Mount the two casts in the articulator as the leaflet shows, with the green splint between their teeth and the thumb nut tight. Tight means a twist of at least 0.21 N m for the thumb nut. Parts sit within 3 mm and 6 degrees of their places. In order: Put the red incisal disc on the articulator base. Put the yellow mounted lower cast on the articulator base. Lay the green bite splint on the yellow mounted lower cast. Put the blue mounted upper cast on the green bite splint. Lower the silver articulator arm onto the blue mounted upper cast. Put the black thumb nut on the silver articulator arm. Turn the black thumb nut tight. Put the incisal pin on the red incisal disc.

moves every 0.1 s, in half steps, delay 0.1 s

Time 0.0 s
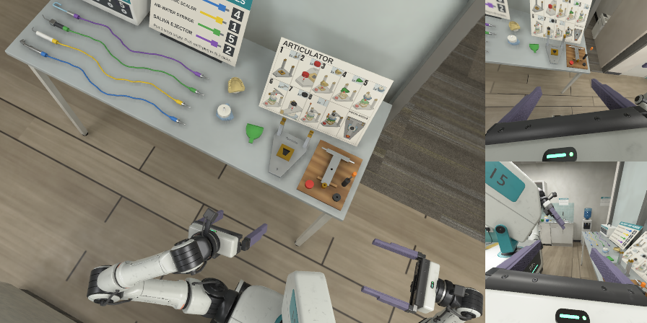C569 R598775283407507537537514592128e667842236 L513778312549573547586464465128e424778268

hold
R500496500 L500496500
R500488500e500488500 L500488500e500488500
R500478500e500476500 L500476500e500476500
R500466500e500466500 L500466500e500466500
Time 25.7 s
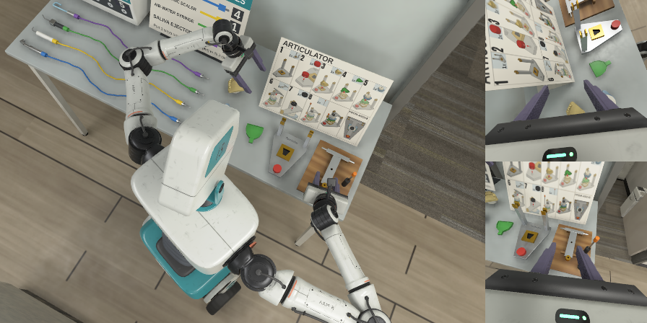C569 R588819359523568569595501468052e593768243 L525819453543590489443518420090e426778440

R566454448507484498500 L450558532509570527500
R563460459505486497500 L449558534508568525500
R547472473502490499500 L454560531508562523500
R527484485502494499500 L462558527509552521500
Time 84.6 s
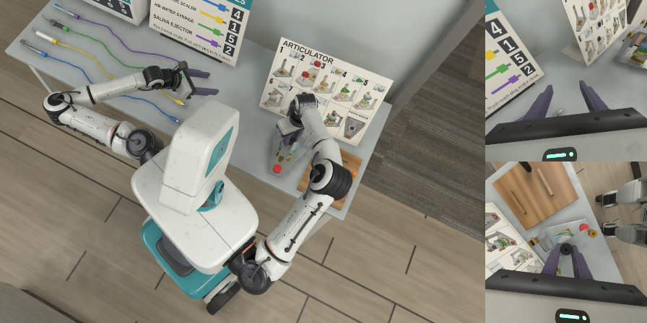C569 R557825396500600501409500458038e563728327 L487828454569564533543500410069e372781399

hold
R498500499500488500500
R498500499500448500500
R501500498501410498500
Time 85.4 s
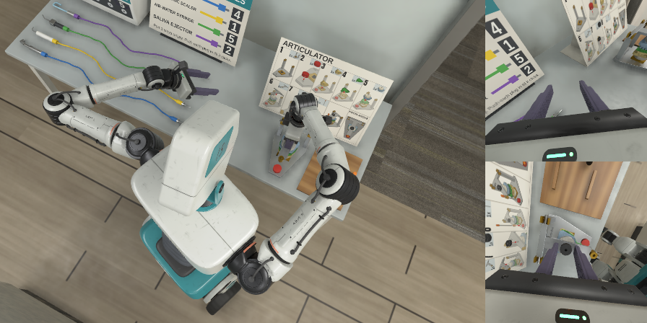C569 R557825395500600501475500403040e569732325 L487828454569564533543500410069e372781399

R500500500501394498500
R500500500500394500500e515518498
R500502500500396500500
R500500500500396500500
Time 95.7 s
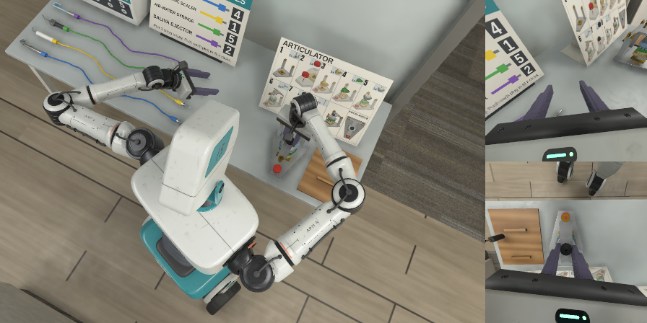C569 R557826396500600501421499561028e582754324 L487828454569564533543500410069e372781399

R500500500499602502500
R500500500499604502500
R500500500499606502500
R500500500499606502500
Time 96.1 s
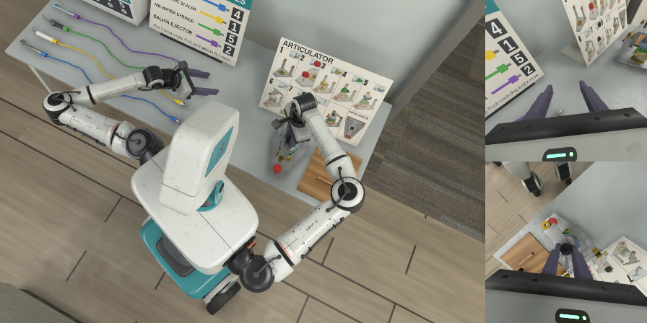C569 R557826396500600501482499598028e581752324 L486828454569564533543500410069e372781399

R500500500500606500500e494484500
R500502500500606500500
R500502500501606502500
R500500500501604502500e492478500
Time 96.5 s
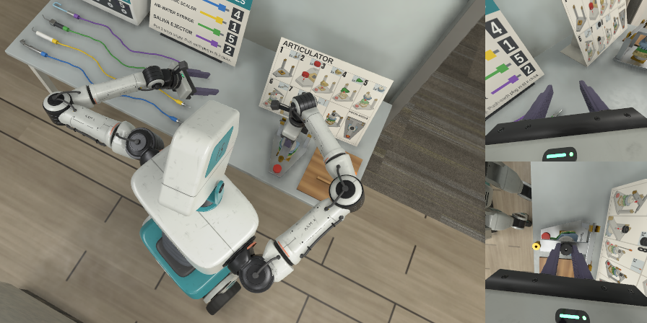C569 R557826396501600500559499581028e580749324 L486828454569564533543500410069e372781399

R500500500500604500500
R499500502500606500500
R499500502502606501500
R500500500502606501500
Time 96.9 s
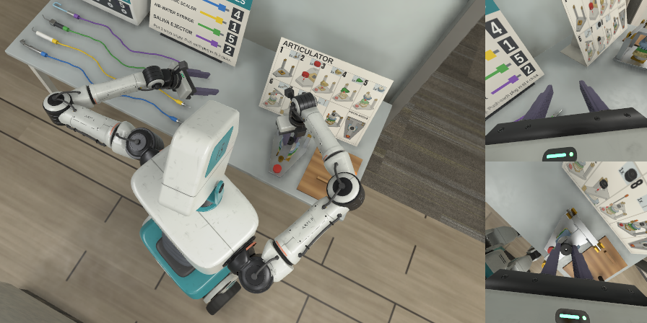C569 R557826396500600500599500514028e578744325 L486828454569564533543500410069e372781399

R500500500502604501500
R499500502499604502500
R499500502499606502500
R499502502500606500500
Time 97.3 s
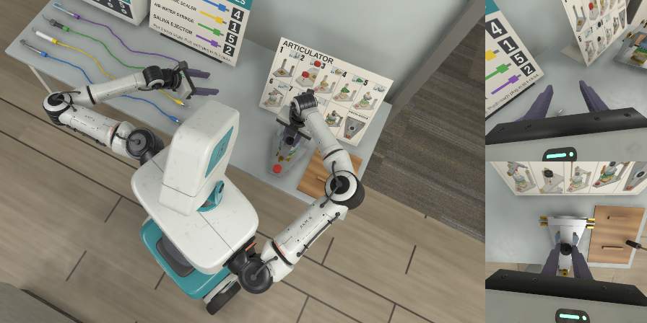C569 R557826395500600500579500438028e576741325 L487828454569564533543500410069e372781399

R500500500502606501500e481470501
R500500500502606501500
R499500502500604500500
R499502502500604500500
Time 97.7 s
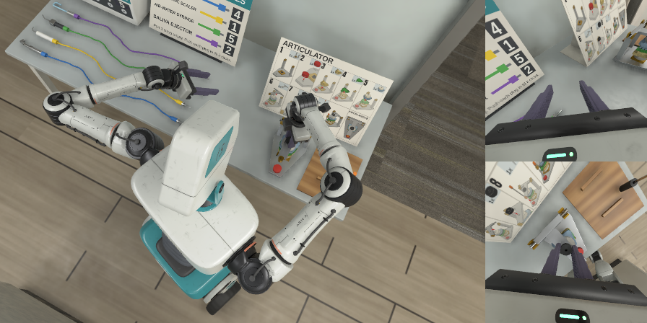C569 R557826395500600501509501400028e572736325 L487828454569564533543500410069e372781399

R499500502500606500500
R500500500500606500500
R500500500502604501500
R500500500500592500500
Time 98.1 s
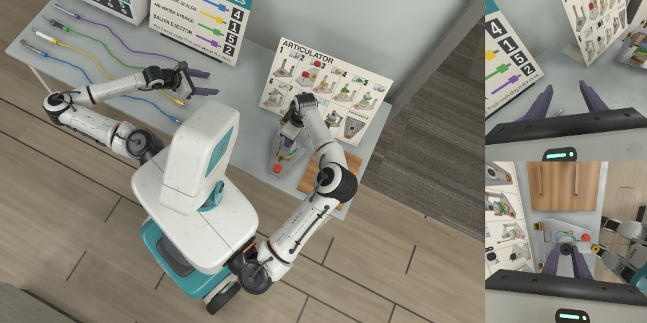C569 R557826396500600500435500424028e567731326 L487828454569564533543500410069e372781399

R502500501500552500500
hold
hold
R500500500501500498512
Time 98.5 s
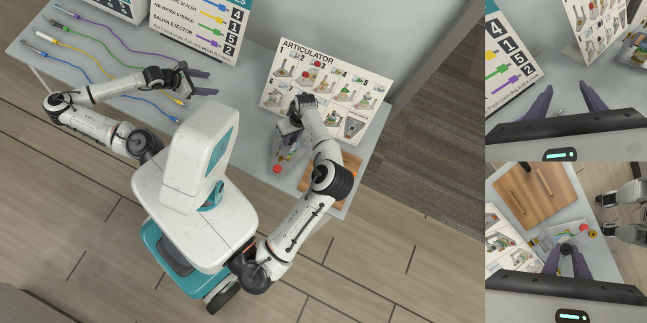C569 R557826396500600500409500458028e564729327 L486828454569564533543500410069e372781399

hold
hold
hold
hold
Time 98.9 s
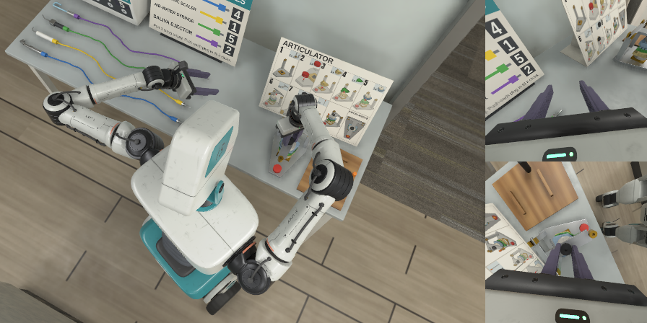C569 R557826396500600501409500458034e564729327 L486828454569564533543500410069e372781399

hold
hold
R500500500500468500500
R500500500500424500500
R500500500500402500500
